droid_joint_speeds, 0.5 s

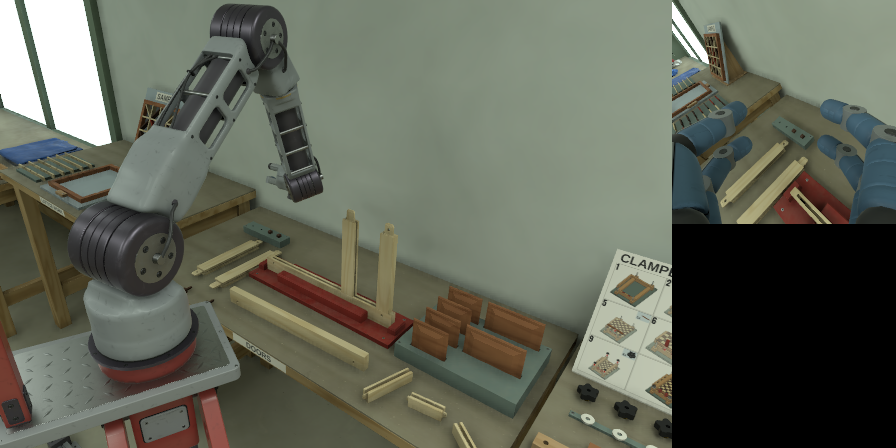R joints 57 45 116 -50 -59 123, 660 -463 345, 93 -21 -30, -30 -91 -27, 64, tips 19 -40 147, 18 40 146, -18 40 146, -18 -39 147. Torso joints 587. Base. Camera -582 21 872, 79 -41 -45, -45 -89 1

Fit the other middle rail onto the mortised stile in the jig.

[-0.48, 0.04, -0.06, 0.62, 1.02, 0.11, 0.49, 0.000, 0.000, 0.000, 0.000, 0.000, 0.000, 0.000, 0.000, 0.000, 0.000, 0.000, 0.000, 0.000, 0.000, 0.000, 0.000]
